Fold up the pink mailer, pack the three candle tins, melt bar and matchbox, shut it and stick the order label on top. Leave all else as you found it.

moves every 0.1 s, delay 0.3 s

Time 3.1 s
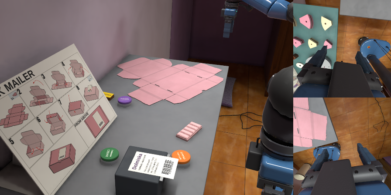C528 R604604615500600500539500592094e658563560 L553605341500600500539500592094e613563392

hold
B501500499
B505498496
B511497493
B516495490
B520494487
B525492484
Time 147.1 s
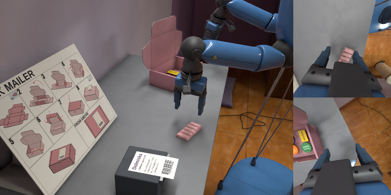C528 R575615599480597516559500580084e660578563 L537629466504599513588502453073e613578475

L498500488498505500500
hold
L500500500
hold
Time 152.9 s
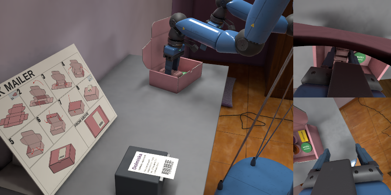C528 R575615599480597516559499580084e660578563 L528633552492600506559500580044e588575492

hold
hold
hold
L501499499
hold
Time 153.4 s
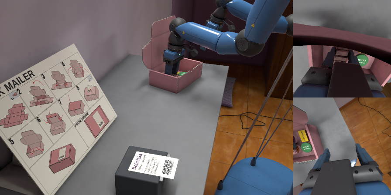C528 R575615599480597516559499580084e660578563 L528636552492599506560500580044e588575491

hold
hold
L500499500500499500514
L500499500500499500505
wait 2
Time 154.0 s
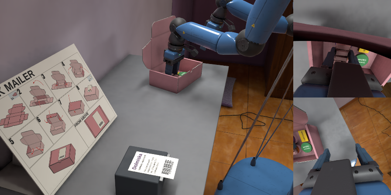C528 R575615599480597516559499580084e660578563 L528636552492599506559500580044e588575491

hold
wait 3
L500486499
L500471499
L503462498
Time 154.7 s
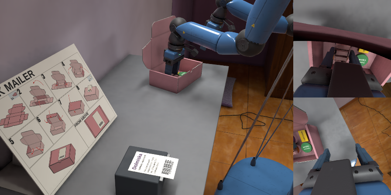C528 R575615599480597516559499580084e660578563 L528636552492599506559500581049e588575491

L507461495
L515474489
L520489485
L515497489
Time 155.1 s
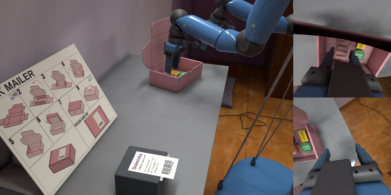C528 R575615599480597516559499580084e660578563 L528625552492599506559500581049e589575491

hold
hold
L500501500
hold
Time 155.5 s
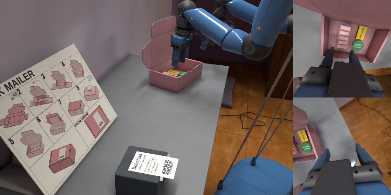C528 R575615599480597516559499580084e660578563 L535618547492599506559500581049e593577486

hold
B498502500
B494509500
B487517500
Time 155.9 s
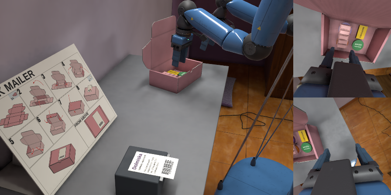C528 R575615600480597516559499580084e660578563 L535618547492599506559500581049e593577486

B481525500
B477531500
B475535500
B474534500
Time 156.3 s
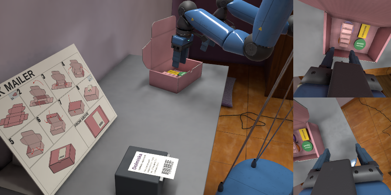C528 R575616596480597515559500580084e660578559 L535618543492600505559500581049e593577482

B476531500
B480527500
B485520500
B492511500
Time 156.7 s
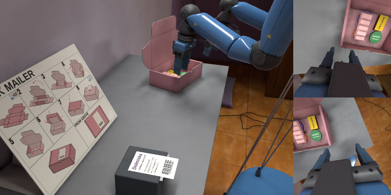C528 R575615576480597516559499580084e660578541 L535618524492599506559500581049e593577464

hold
hold
hold
hold
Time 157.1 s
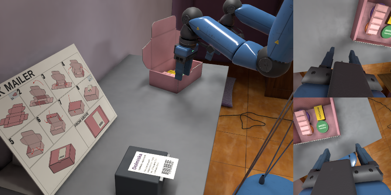C528 R575615564480597516559499580084e660578529 L535618512492599507559499581049e593577452

hold
hold
hold
hold
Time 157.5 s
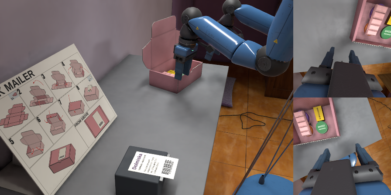C528 R575616566480597515559500580084e660578530 L535618514492600506559500581049e593577453

hold
R501501513500493501466 L489496506501507500500
R501501525500486501500 L478491511503513500500
R501501531499483501500 L473489513503516501500
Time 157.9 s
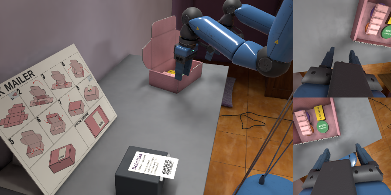C528 R575615565480597516559499580084e660578529 L535618513492599506559500581049e593577452

R501501532499482502500 L472490514503517501500
R501501532500482502500 L472490514504517500500
R501501532500483501500 L473489514504517500500
R502501532500483501500 L473489513503517501500
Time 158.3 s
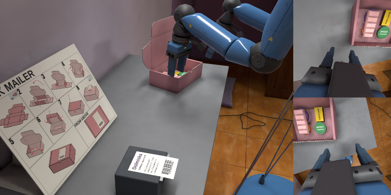C528 R576616574476596511545501590084e658577532 L528615517493599510571498570049e588575457

R502500531500482502500 L473489513503516501500
R502500531500482502500 L473489514504516501500
R501500531500483501500 L473489513504517501500
R498498527500482501500 L476489512503517501500
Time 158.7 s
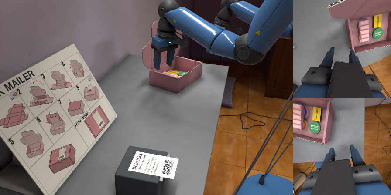C528 R576617589472596503519503598050e654576538 L515610523496598517587495549049e577570463

R494495522500482502500 L480490511503516500500
R487489513500483502500 L486490508504516500500
R481483505500483501500 L490489506504517501500
R478480500500482501500 L493489505503517501500
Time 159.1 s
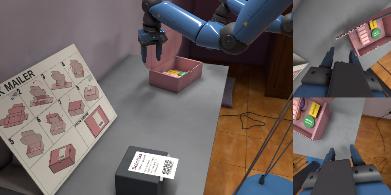C528 R576616602470595494491503600050e648573548 L504606529501597523597494525049e566564469

R476479499500482502500 L495489504503517500500
R475479498500483502500 L497489504504516500500
R475479498499483501500 L497489504504516501500
R475479499499482501500 L498490503503517501500
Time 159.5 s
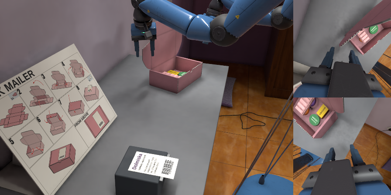C528 R568610605470594485464503593050e640568557 L498601532507596527600494499049e559559471

R476479499500482502500 L498489503503517500500
R476479498500483502500 L498489503503517500500
R477480498499484501500 L498489503503517500500
R480483498499485501500 L498490503504516500500
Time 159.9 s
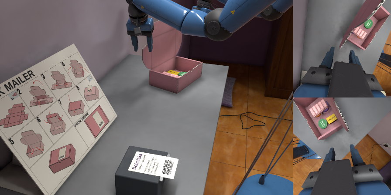C528 R557601605473594477440503580050e630559564 L497597533513595529596495473049e555555473

R485486499500488501500 L498490503504515501500
R492492500500494501500 L500493501502510501500
L500497500
L501500500
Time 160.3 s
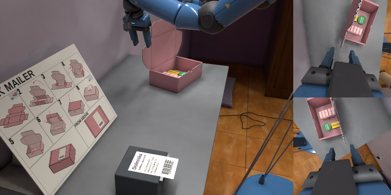C528 R547593604478593470422502563050e620549570 L496592535521593530586497449049e550550475

R501499500
hold
hold
hold
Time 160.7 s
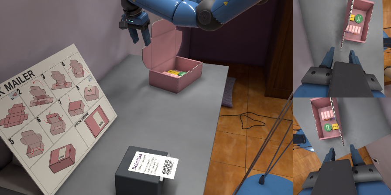C528 R545591604479593468419502558050e617546571 L496591535523593529581499441049e549549475

hold
hold
R500499499
hold
hold
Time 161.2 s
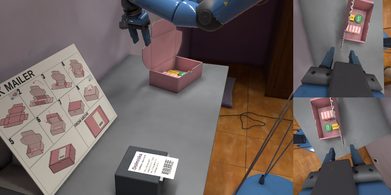C528 R545591604479593469419502558050e618546571 L496591535523593530581499441049e549549475

hold
R496507494 L504506505
R491514488 L508513511
R488517485 L510517514500499499500
R488516486501499500500 L509517514
R490514487 L508514512
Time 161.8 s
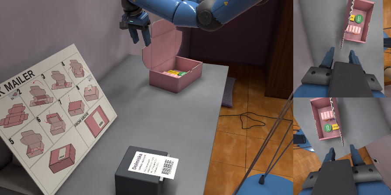C528 R544592603479593468419502558050e617547570 L496592536523593530581499441049e549549476

R492511490 L506510509
R496506495 L504506505
R499501498
hold
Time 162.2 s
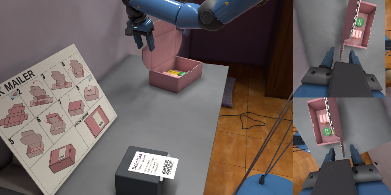C528 R539599597480593469418501558050e615547567 L500599542523593530582498442049e552549478

hold
R500500500500500500460 L500499499500500500460
R500500500500500500460 L500499499500500500460
R500499500500500500460 L500500500500500500460
R501499500500500500460 L500500500500500500460
